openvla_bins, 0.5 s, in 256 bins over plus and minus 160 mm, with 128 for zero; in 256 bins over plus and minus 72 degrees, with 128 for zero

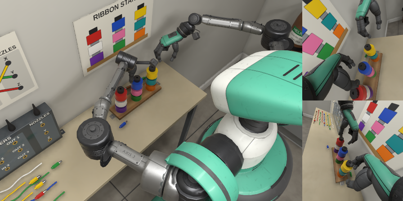R 70 -197 1252, -11 74 67, -98 2 -18, 41, tips 15 19 124, 23 76 125, 6 75 125, -10 40 65, -21 39 59. L -87 -110 1173, -6 60 80, 2 80 -60, 45, tips 15 -17 125, 24 -77 126, 6 -77 125, -10 -40 66, -21 -39 59. Base. Camera 1081, 7 -60 -80

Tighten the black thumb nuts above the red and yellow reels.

112 133 126 137 105 100 121 128 128 128 128 128 128 128 128 128 128 128 128 128 129 128 121 133 120 130 107 101 122 128 129 128 128 126 128 128 127 128 128 128 128 128 128 128 128 128 128
